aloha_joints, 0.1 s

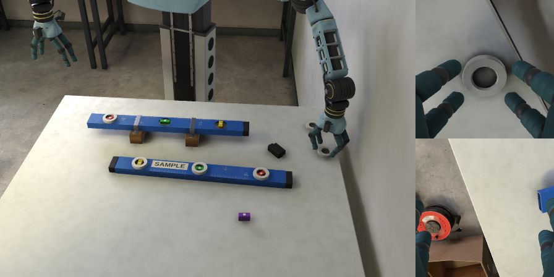R joints 56 57 -55 117 -104 103 140, 422 -228 238, 0 0 -100, -6 100 0, 112, tips 19 -66 131, 19 66 131, -19 66 131, -19 -66 131. L joints 2 88 -53 59 -61 47 36, 248 682 30, 0 0 -100, 22 98 0, 47, tips 18 33 131, 19 -30 131, -19 -30 131, -19 29 131. Torso joints 720. Base. Camera 1365 772 929, -70 -32 -63, -42 91 0
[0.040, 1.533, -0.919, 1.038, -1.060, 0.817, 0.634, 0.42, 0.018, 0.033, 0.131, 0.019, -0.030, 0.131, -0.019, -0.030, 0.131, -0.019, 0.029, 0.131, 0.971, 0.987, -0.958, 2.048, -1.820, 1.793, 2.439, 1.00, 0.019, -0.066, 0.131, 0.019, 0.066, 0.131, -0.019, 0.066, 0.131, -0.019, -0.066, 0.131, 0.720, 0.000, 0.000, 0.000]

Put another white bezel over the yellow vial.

[0.050, 1.490, -0.913, 0.996, -1.084, 0.823, 0.625, 0.24, 0.018, 0.029, 0.130, 0.019, -0.023, 0.128, -0.019, -0.023, 0.128, -0.019, 0.023, 0.128, 0.970, 0.987, -0.958, 2.048, -1.820, 1.793, 2.440, 1.00, 0.019, -0.066, 0.131, 0.019, 0.066, 0.131, -0.019, 0.066, 0.131, -0.019, -0.066, 0.131, 0.720, 0.000, 0.000, 0.000]
